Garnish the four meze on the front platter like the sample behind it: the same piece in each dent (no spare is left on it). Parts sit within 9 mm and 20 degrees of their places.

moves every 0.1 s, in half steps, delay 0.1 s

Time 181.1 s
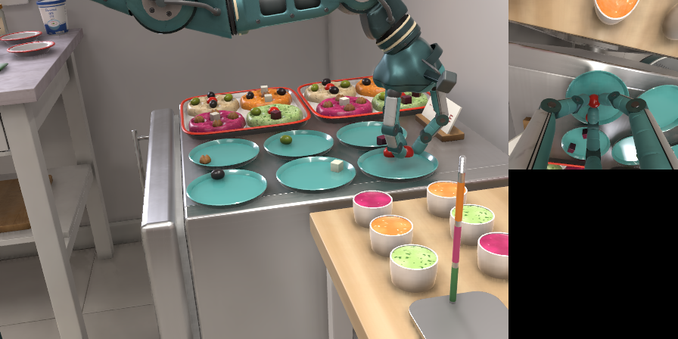C524 R550585460500600500402500519015t500484652i516509652m488507652e466529458

R451484574500512502500
R445490583500514502500
R443494585500514502500
R443498585500514500500
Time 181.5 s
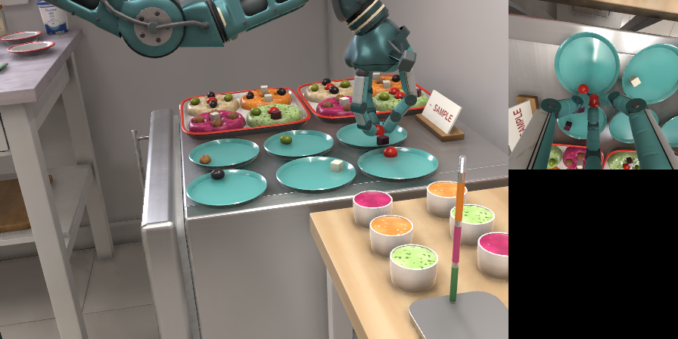C524 R540582475500600500404500528015t500484652i516509652m488507652e458538467

R443500585500514500500
R443500585500514502500
R443500585500514502500
R442500586500514502500
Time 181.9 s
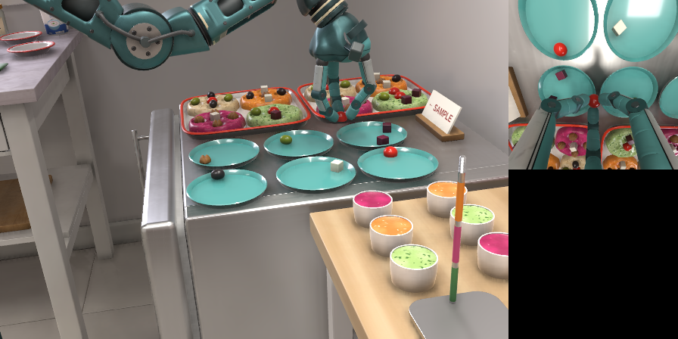C524 R527582493500600500407500538015t500484652i516509652m488507652e451542477

R443502585500514502500
R443500585500514500500
R443500585500514500500
R442500586500514500500
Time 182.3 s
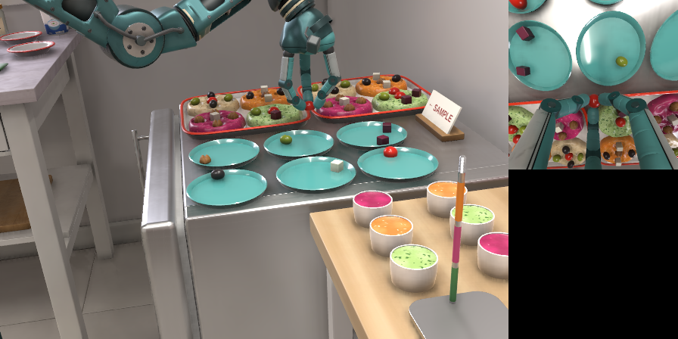C524 R515582511501600500412501547015t500484652i516509652m488507652e445543487

R445500581500514502500
R448500575502512502500
R460502559502510500500
R472502541500506500500
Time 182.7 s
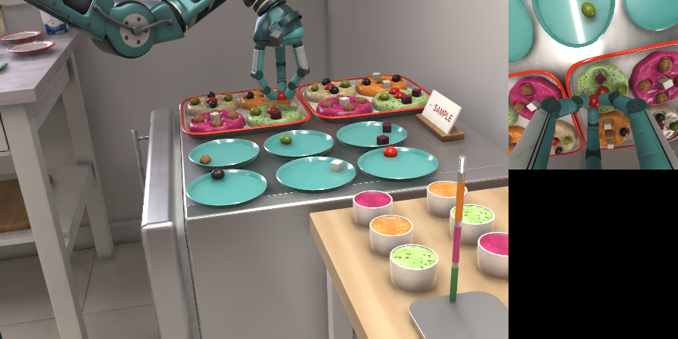C524 R504582528500600500417500555015t500484652i516509652m488507652e441541496

R483502523500504502500
hold
hold
hold
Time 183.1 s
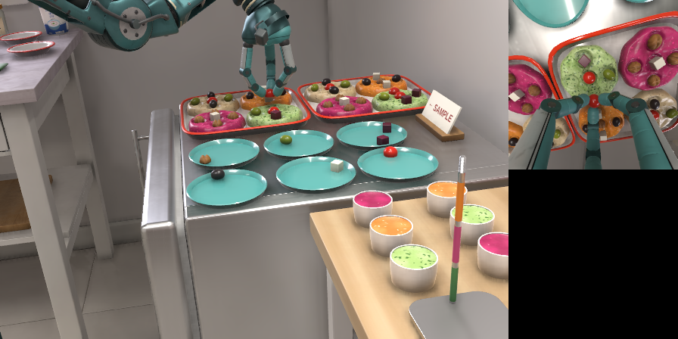C524 R501583532500600500418500558015t500484652i516509652m488507652e440539498

hold
R502514502
R502528502
R502528500
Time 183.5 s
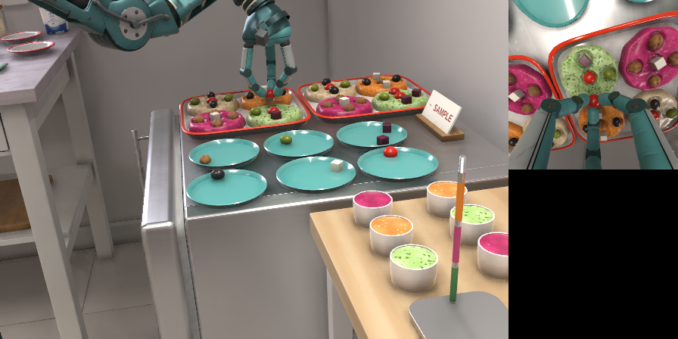C524 R501584533499600500418499557015t500484652i516509652m488507652e440540498

R502518500500500498500
R500510500
hold
hold
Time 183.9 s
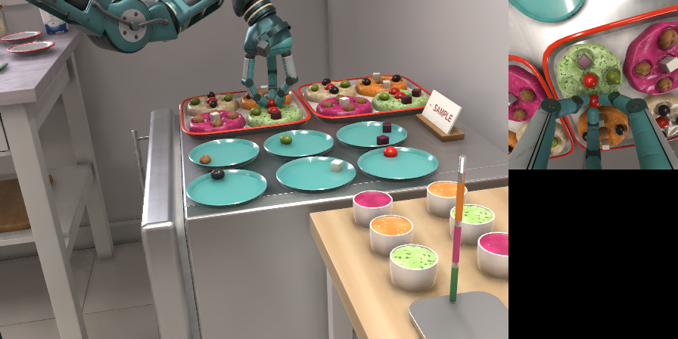C524 R501588533500600500418500558015t500484652i516509652m488507652e440540497

hold
Rt500501499i498498499m502499499
R500502498t500500501i499500500m501500500
Rt500499500i501501500m499501500
R500498500t500499500i502501500m498501500
